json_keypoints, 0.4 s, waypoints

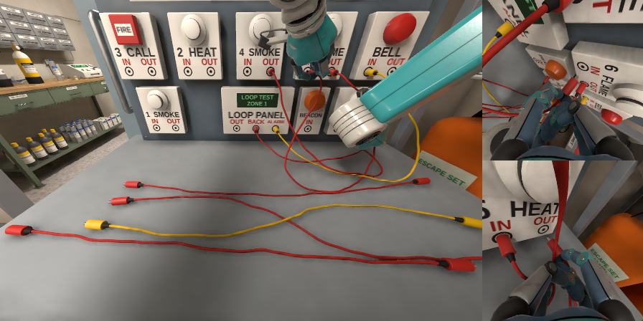R 586 -361 65, 61 -70 -38, -79 -52 -32, 0, tips 0 24 80, 6 0 124, 0 -5 97, -10 0 125. L 588 -173 223, 61 -52 -59, 79 38 48, 0, tips 0 -24 79, 8 0 124, 0 5 96, -8 0 124. Base. Head 0 32. Camera 167 0 246, 85 0 -53, 0 -100 0
{"right": {"points": [513.2, -277.4, 110.7, 594.1, -356.0, 68.4, 578.2, -366.4, 62.1], "thumb": [0.0, 23.7, 79.5], "index": [6.4, 0.0, 123.6], "middle": [0.0, -5.2, 96.6], "ring": [-9.6, 0.0, 124.7]}, "left": {"points": [514.1, -110.4, 294.0, 595.5, -169.1, 227.4, 579.7, -176.6, 217.7], "thumb": [0.0, -23.7, 79.4], "index": [7.9, 0.0, 123.9], "middle": [0.0, 5.4, 95.9], "ring": [-8.0, 0.0, 124.0]}, "base": [0.0, 0.0, 0.000], "head": [0.000, 0.556]}

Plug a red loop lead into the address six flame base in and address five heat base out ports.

{"right": {"points": [517.8, -277.7, 109.2, 599.0, -356.0, 66.8, 583.1, -366.4, 60.4], "thumb": [0.0, 22.8, 83.7], "index": [-2.7, 0.0, 118.6], "middle": [0.0, -11.3, 86.6], "ring": [2.7, 0.0, 118.7]}, "left": {"points": [520.9, -110.1, 294.5, 602.5, -168.7, 228.2, 586.8, -176.2, 218.4], "thumb": [0.0, -23.2, 83.7], "index": [-1.8, 0.0, 118.9], "middle": [0.0, 10.9, 86.2], "ring": [2.1, 0.0, 118.6]}, "base": [0.2, 0.0, 0.000]}
